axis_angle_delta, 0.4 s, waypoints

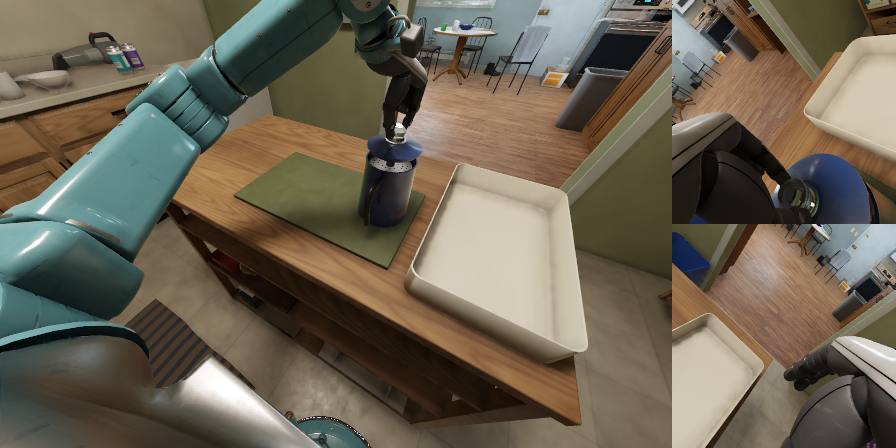R 493 -200 1213, 0 0 -100, 100 0 0, 96, tips 15 -12 123, 21 106 124, 4 106 125. L 609 150 1063, -1 0 -100, -94 34 0, 11, tips 15 -29 124, 15 -66 124, 7 -45 62. Camera 188 40 1246, 60 34 -72, 50 -87 0

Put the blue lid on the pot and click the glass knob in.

right position: 0.0 0.0 0.0
left position: -0.1 0.1 -0.8; rotation: -0.47 -0.88 -0.06 0.9; gripper: 0.0; thumb: 0.3 -2.9 -1.2; index: 0.5 2.9 -1.1; middle: 0.0 0.0 0.0
